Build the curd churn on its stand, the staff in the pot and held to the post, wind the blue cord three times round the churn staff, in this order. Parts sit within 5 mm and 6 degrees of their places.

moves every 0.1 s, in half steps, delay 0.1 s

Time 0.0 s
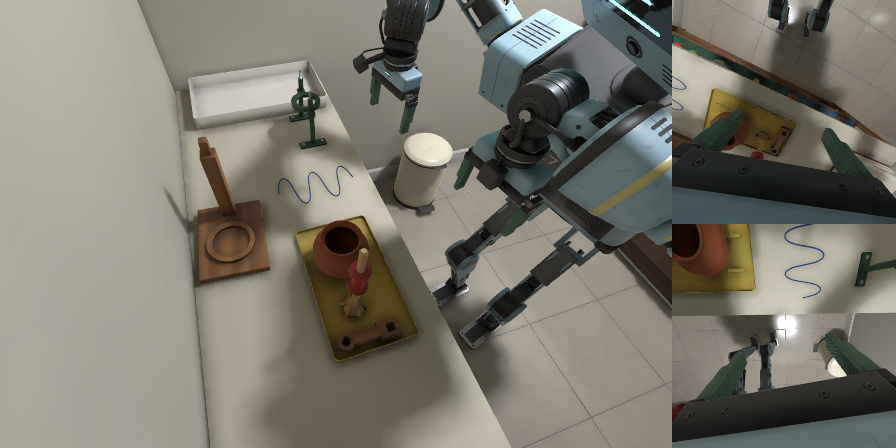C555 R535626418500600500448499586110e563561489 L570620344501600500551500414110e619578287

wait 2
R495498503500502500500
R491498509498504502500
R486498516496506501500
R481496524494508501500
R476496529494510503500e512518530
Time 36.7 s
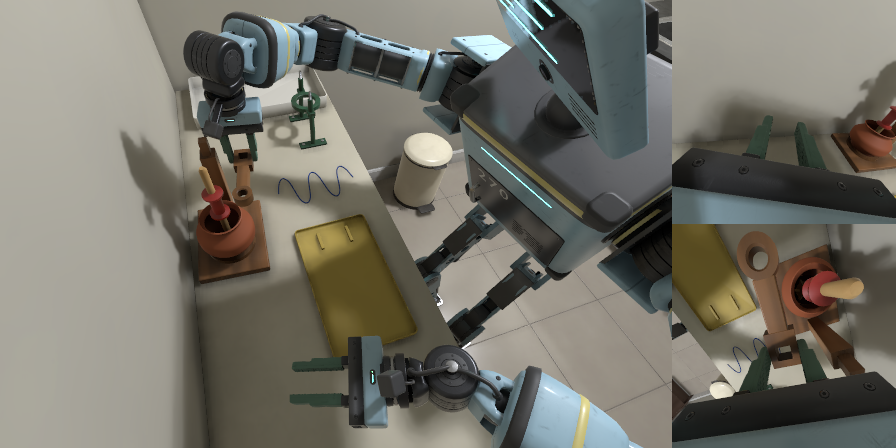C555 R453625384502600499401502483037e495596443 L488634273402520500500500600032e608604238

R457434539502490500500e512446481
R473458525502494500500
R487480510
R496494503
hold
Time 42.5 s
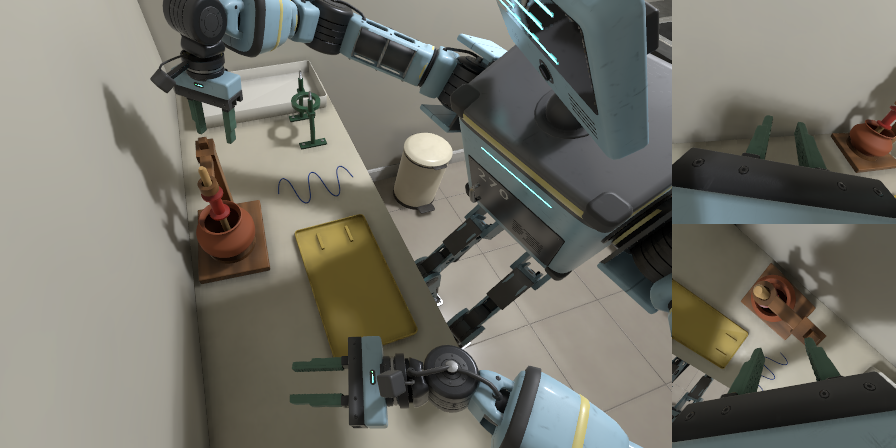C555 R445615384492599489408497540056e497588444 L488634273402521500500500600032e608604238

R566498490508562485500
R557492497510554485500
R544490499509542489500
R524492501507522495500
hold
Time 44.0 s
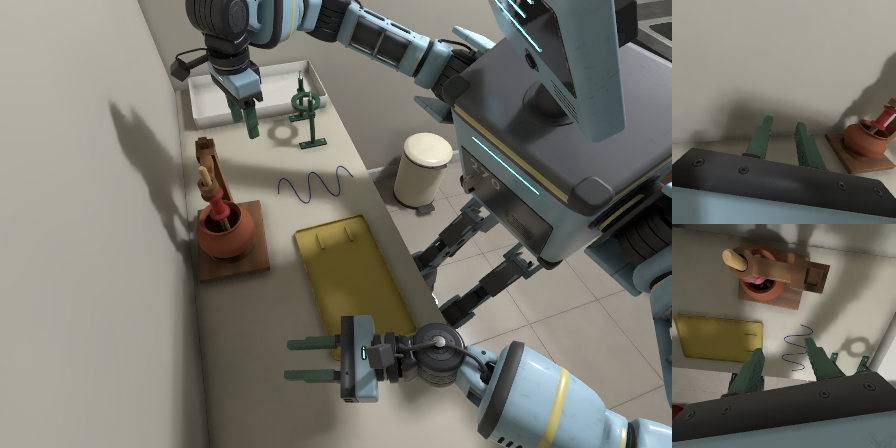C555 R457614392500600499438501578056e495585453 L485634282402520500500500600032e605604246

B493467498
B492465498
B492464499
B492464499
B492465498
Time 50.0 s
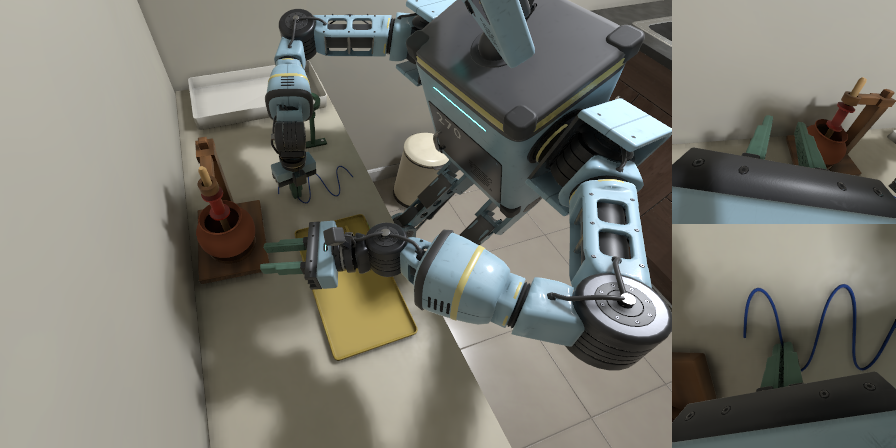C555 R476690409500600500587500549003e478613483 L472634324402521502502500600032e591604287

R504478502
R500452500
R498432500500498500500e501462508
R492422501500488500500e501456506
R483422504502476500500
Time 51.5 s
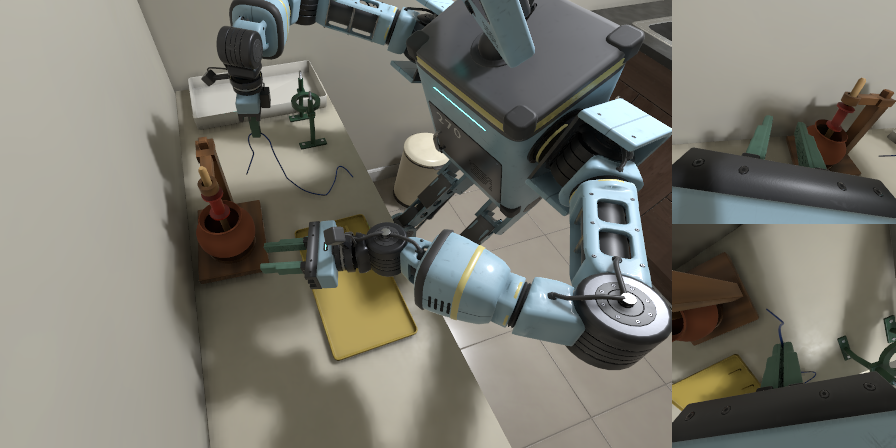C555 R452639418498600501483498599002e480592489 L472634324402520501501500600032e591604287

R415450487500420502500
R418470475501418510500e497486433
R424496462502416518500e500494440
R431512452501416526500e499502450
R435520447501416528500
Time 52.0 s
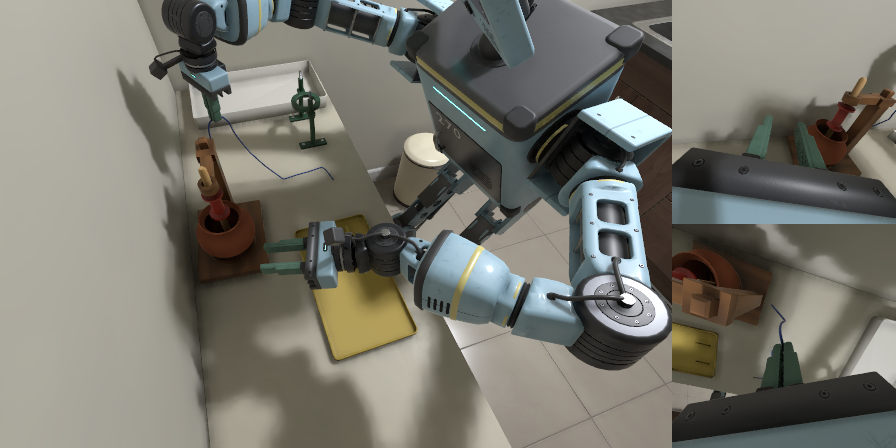C555 R431628414494600498421496561002e479589475 L472634324402521501501500600032e591604287

R439520449499422528500
R454516459498438522500
R469512473498458516500
R485506486499478510500
hold
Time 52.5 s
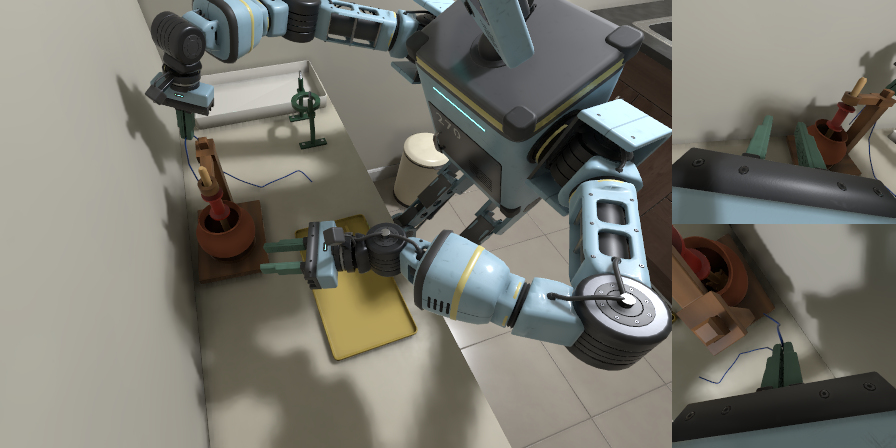C555 R417632402477597489403477505002e479593466 L471634324402521501502500600032e591604287

hold
hold
hold
hold
hold
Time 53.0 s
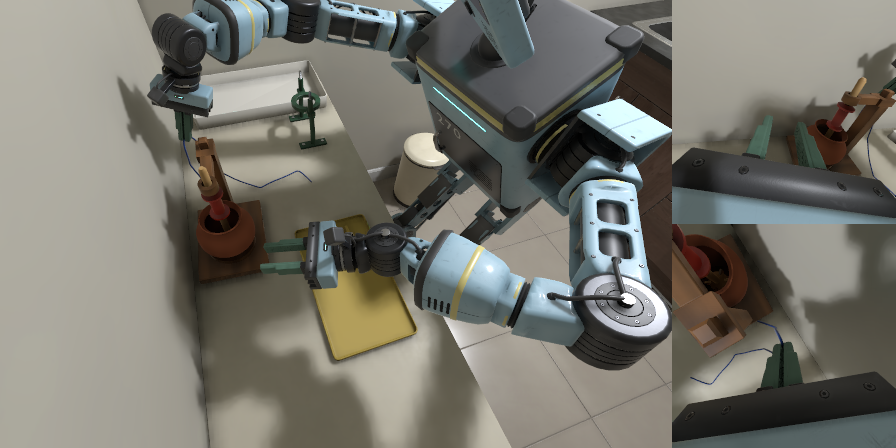C555 R417632402475596487403476502002e479593467 L472634324402521502502500600032e591604287

hold
R498500500
hold
hold
hold
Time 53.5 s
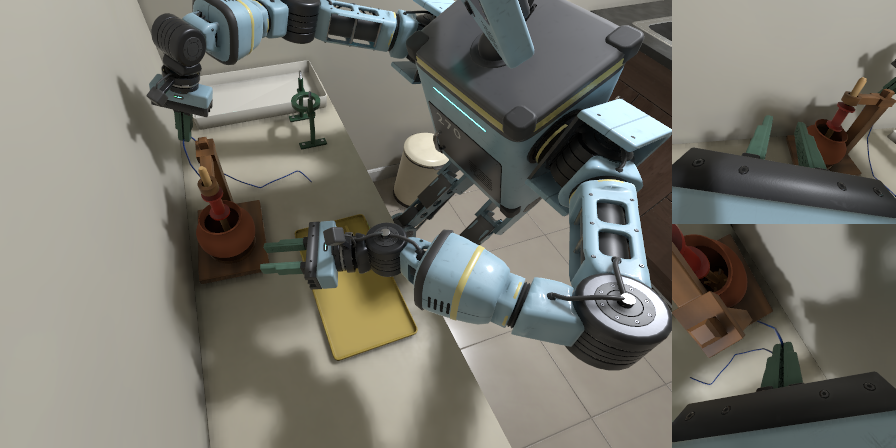C555 R416632402476596487403476502002e479593467 L472634324402521501502500600032e591604287

hold
hold
hold
hold
hold
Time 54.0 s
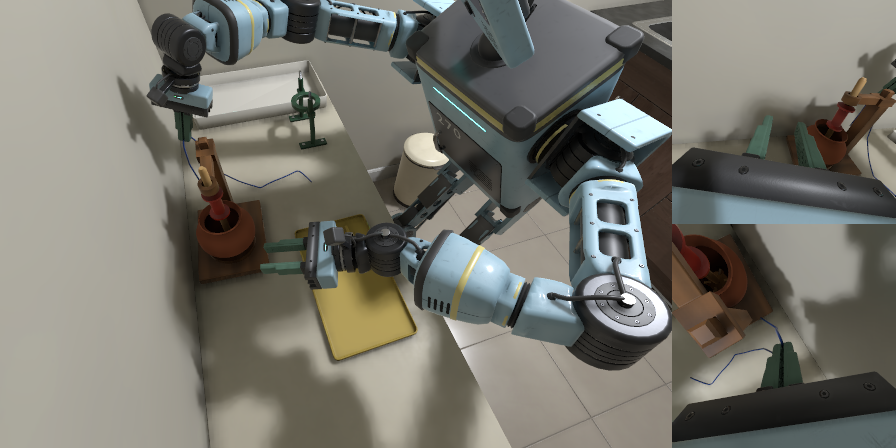C555 R416632402476596488403476502002e479593467 L472634324402521501502500600032e591604287

hold
hold
hold
hold
hold
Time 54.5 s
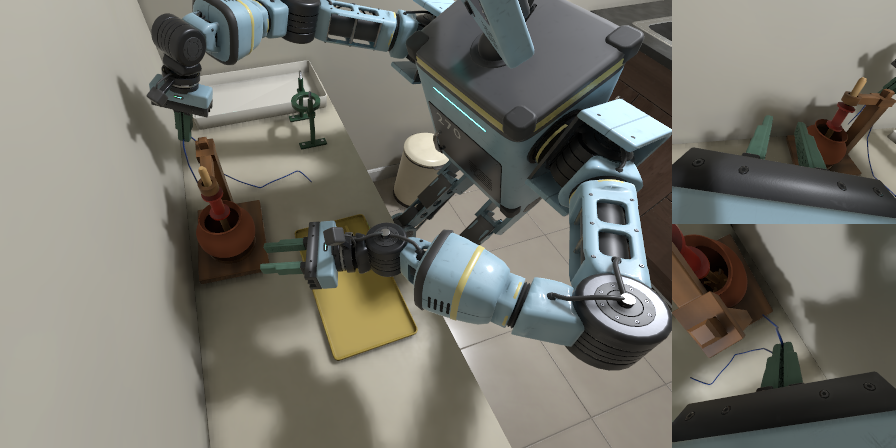C555 R416632402476596488403476502002e479593467 L472634324402521501502500600032e591604287

hold
hold
hold
hold
hold
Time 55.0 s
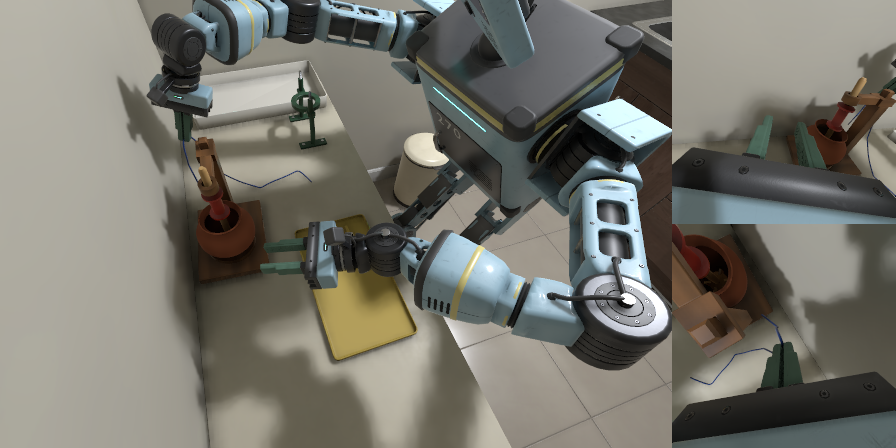C555 R416632402476596487403476502002e479593467 L472634324402521502502500600032e591604287

hold
hold
hold
hold
hold
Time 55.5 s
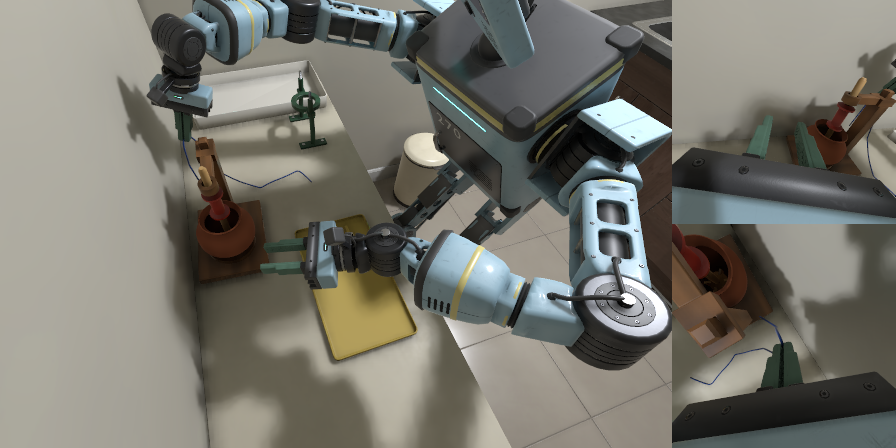C555 R416632402476596488403476502002e479593467 L472634324402521501502500600032e591604287

hold
hold
hold
hold
hold
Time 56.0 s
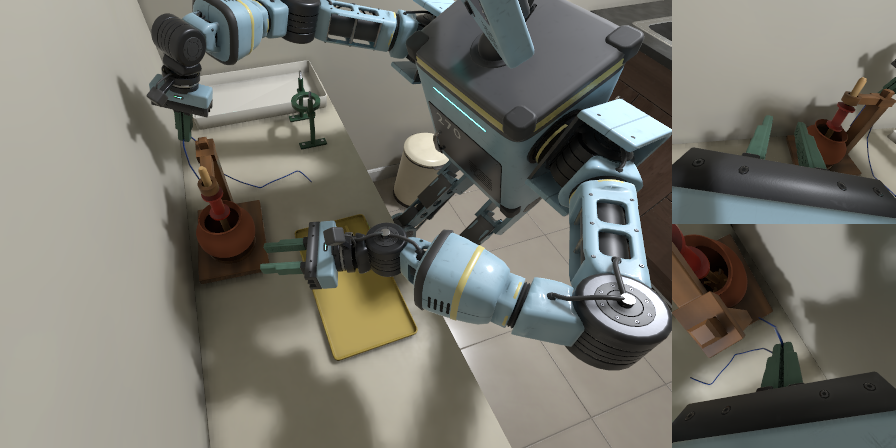C555 R416632402476596488403476502002e479593467 L472634324402521501502500600032e591604287

hold
hold
hold
hold
hold
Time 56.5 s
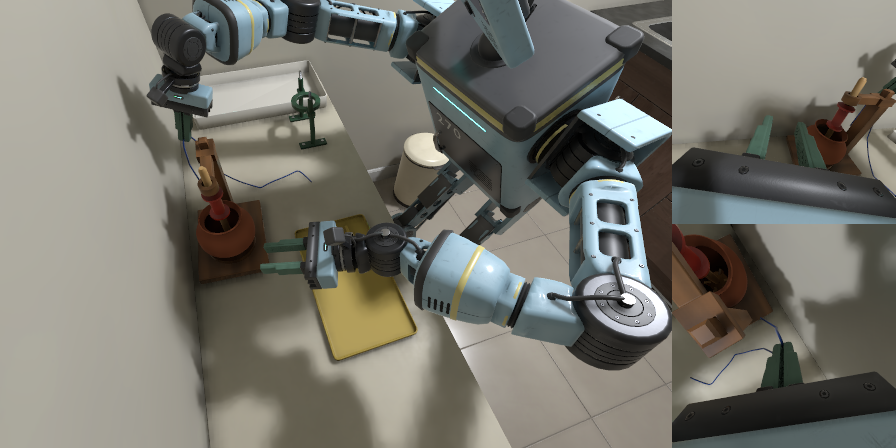C555 R416632402476596488403476502002e479593467 L472634324402521501502500600032e591604287

hold
hold
hold
hold
hold
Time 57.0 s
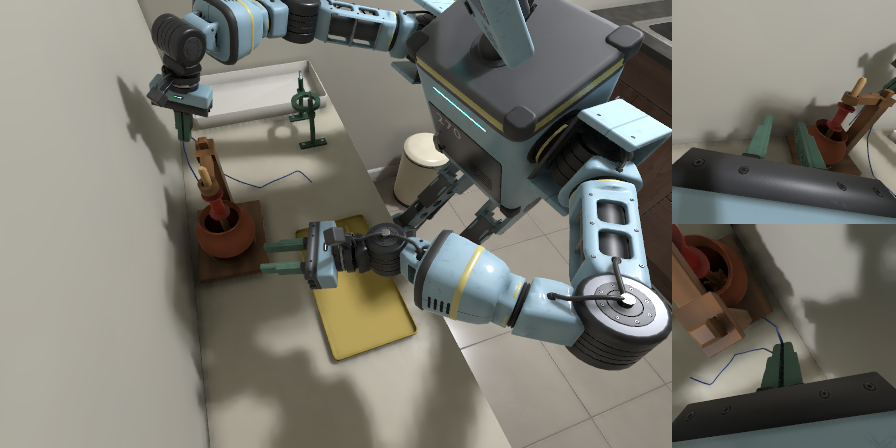C555 R416632402476596488403476502002e479593467 L472634324402521501502500600032e591604287

hold
hold
hold
hold
hold
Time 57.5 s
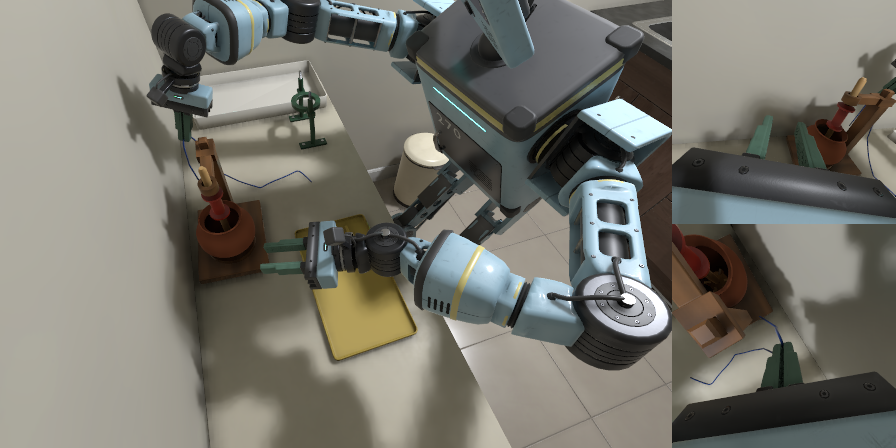C555 R416632402476596488403476502002e479593467 L472634324402521501502500600032e591604287

hold
hold
hold
hold
hold
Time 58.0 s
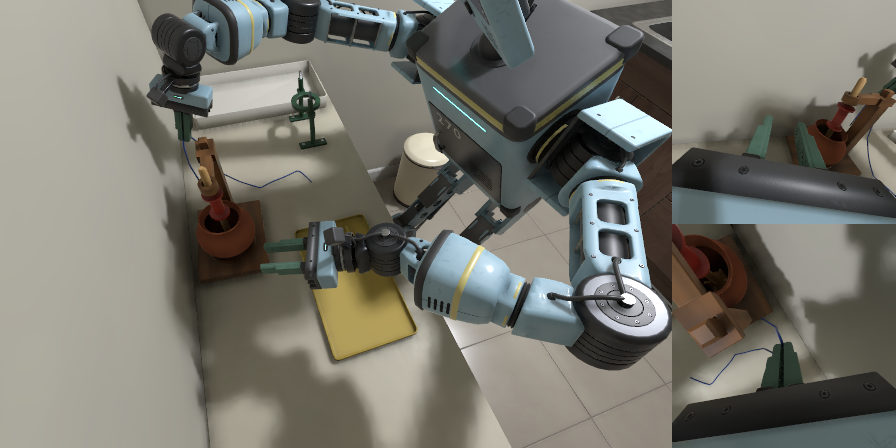C555 R416632402476596488403476502002e479593467 L472634324402521501502500600032e591604287

hold
hold
hold
hold
hold
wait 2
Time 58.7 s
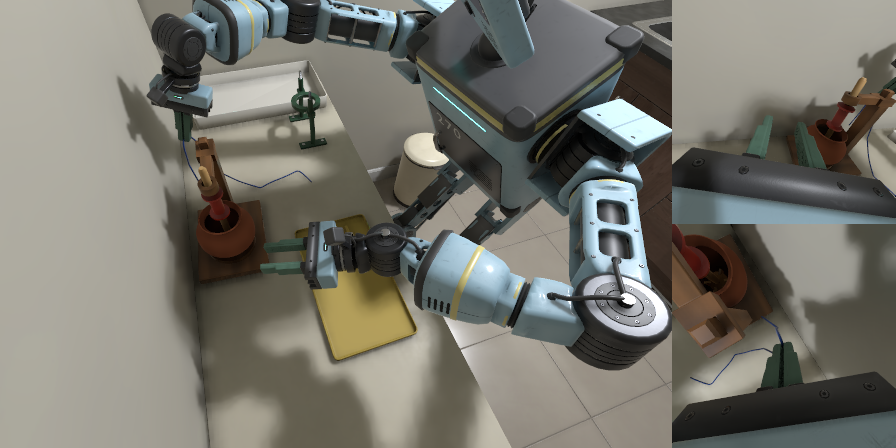C555 R416632402476596488403476502002e479593467 L472634324402521501502500600032e591604287

R503500492500498500500 L502504520500498500497
R506502483500496502500 L503508545500496502497
R509504469500490504500 L505512571500494502500
R513506457499486506500 L505514589500490504500
R515506449499484506500 L500514597500490504500
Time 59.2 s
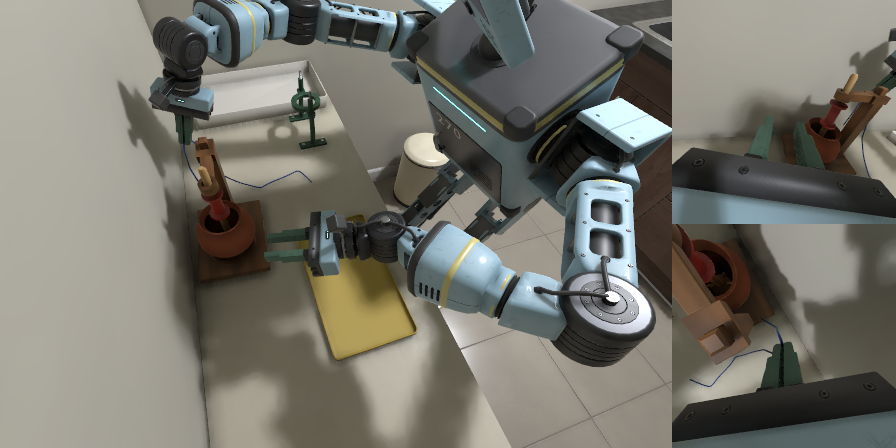C555 R418632398475596486403474499002e479594465 L472636333402520499499500600029e586606289

R516508445497484506500e506498477 L494516594500490504500
R516506443497482508500 L482514591499488506500
R516506445499482508500 L472514590499488508500e414526569
R515506451499486506500 L461512588499488510500e415526580
R514506461498490504500 L455510584499488510500e420528588
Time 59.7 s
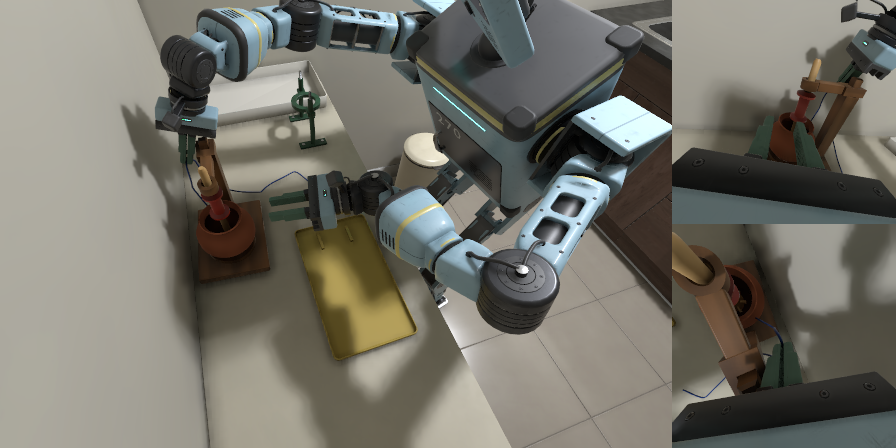C555 R421634384471594481407468484002e480594457 L469640358402515489489500599029e565613303

R510504479498494502500 L448510573499488510500e432528587
R507502491 L443508560499490508500
L437508544499492508500
L431506525499492508500
L427506510497494508500
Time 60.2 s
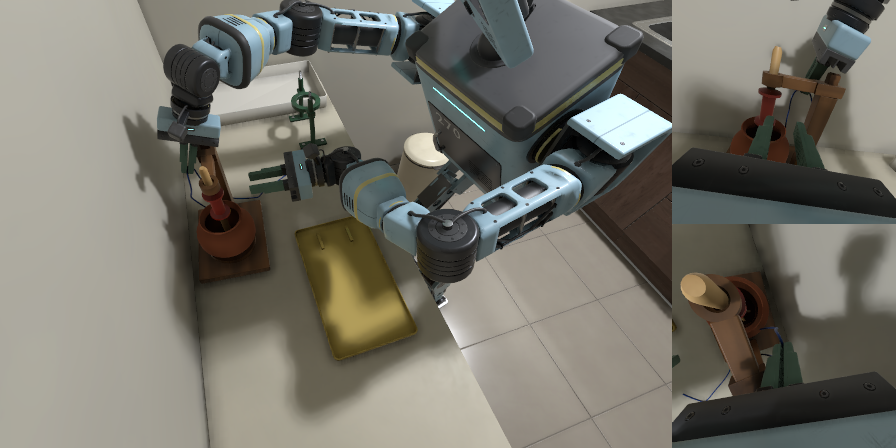C555 R423635379471593479408466479002e481594455 L454642376403506478478500598029e548620326

L427504502497498508500
L444504498499498506500
L464502498
L484500498
L494500497
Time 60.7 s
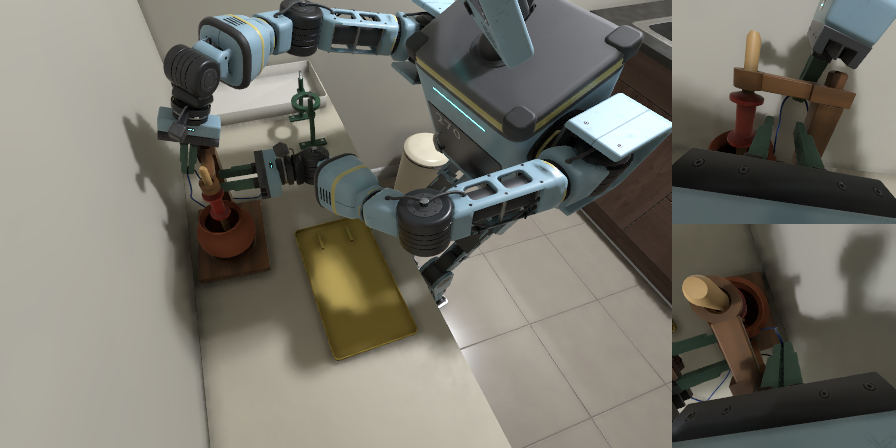C555 R423635379471593479408466479002e481594454 L438644378403500474474500597029e543624339

hold
hold
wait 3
L502500498
hold
hold
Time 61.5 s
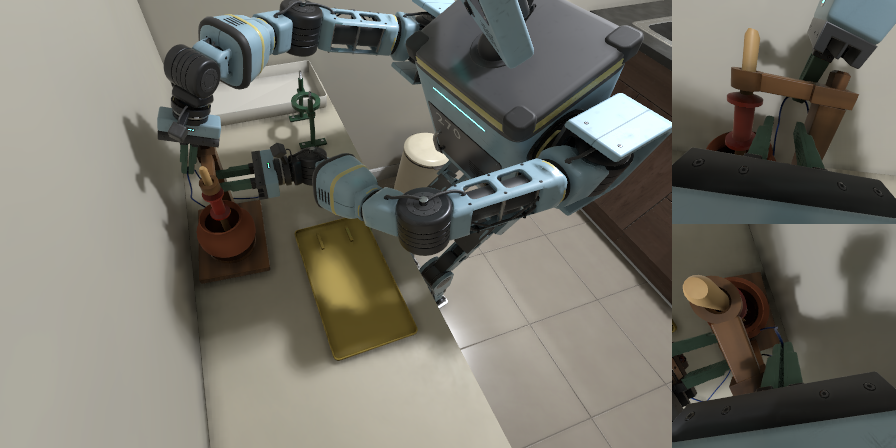C555 R423635379471593479408466479002e481594455 L437644377403501475475500597029e543624339

L500500500
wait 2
L496500500
L488500497
L479500492
L469500489
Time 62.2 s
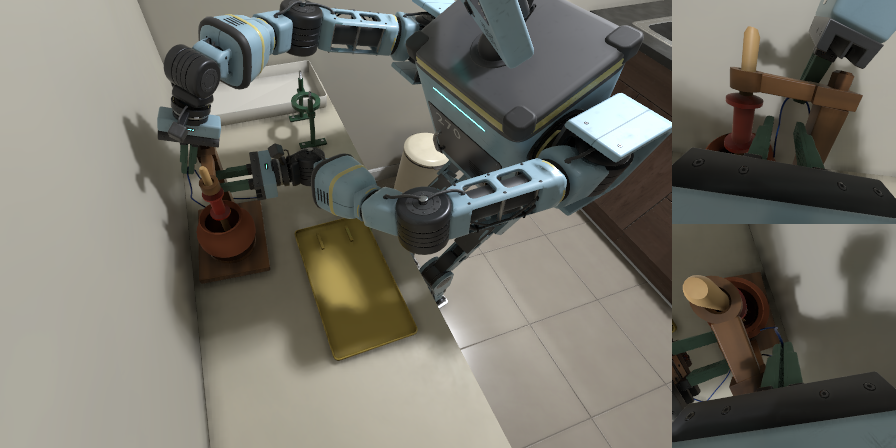C555 R423635379471593479408466479002e481595455 L435644377403501475475500597029e543624340

L461500488
L457502489
L459502488
L463500488
L471500491
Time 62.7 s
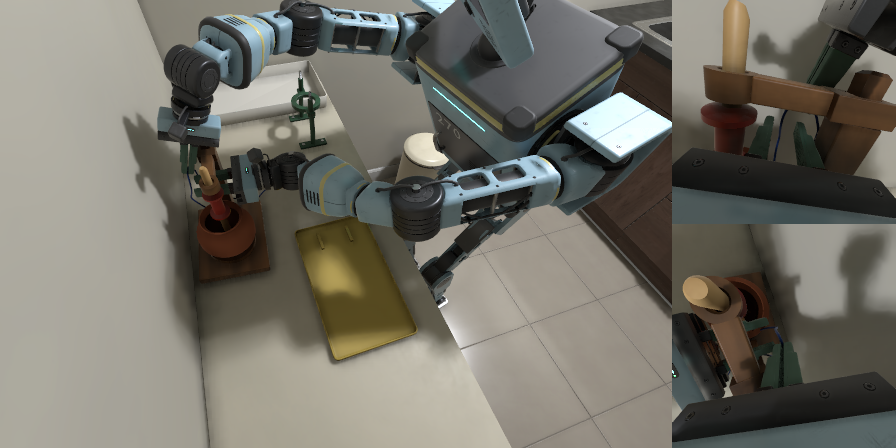C555 R423635379471593479408466479002e481594454 L424644374403501475475500597029e541625347

L483500494500502500500
L492500497
hold
hold
hold
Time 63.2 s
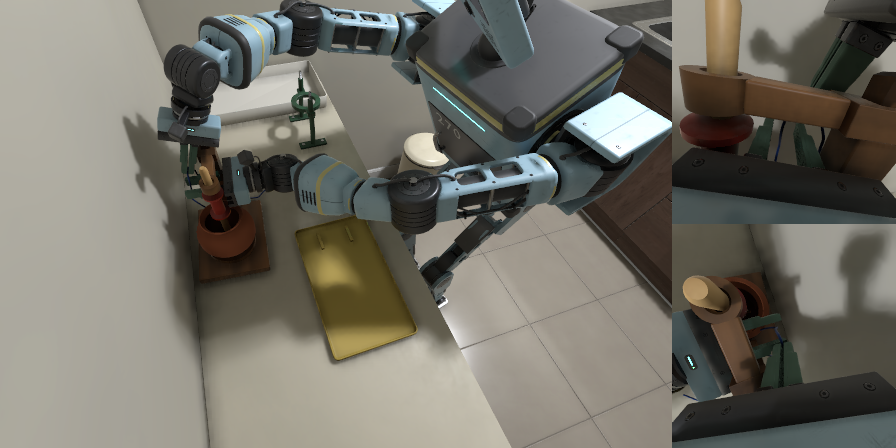C555 R423635379471593479408466479002e481594455 L421644373403501475475500597029e541625352

L502498498500500500471
hold
L500500500
hold
hold
hold
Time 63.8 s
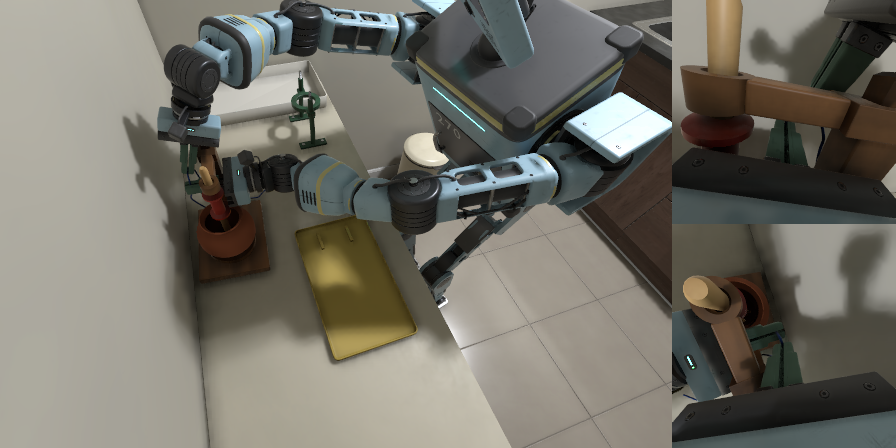C555 R423635379471593479408466479002e481594454 L421644372403501475475500597003e541625352

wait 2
R494502497502500500510
R486502497
hold
R496502500
hold
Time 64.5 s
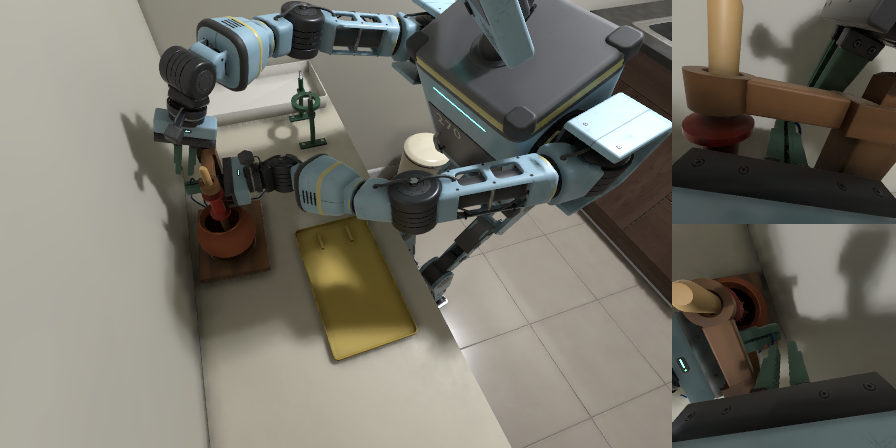C555 R422635378471593480408467479012e482595452 L421644372403501475475500597003e541625352

hold
hold
hold
hold
R500496500
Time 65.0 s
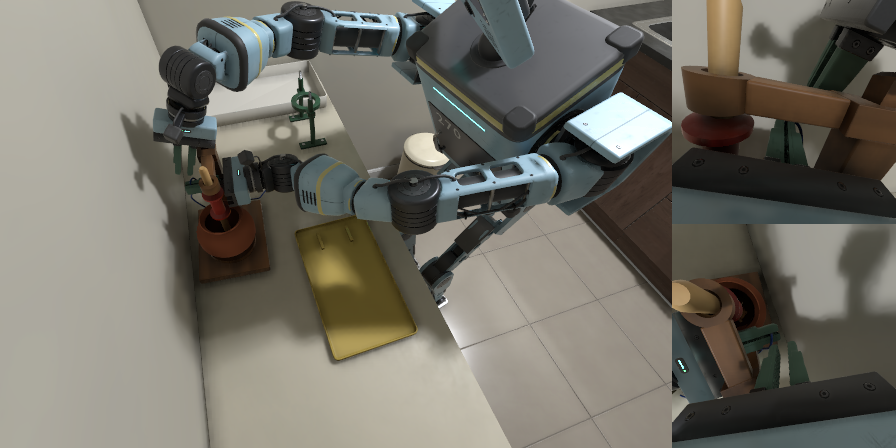C555 R421635378471593479408466479012e482595452 L421644372403501475475500597003e541625352

R498488500 L502498500
R496476500 L506496501
R498462498 L514492503e502488484
R500442496498500502500 L527488507e503482470
R505426490495500506500 L541484510500498496500
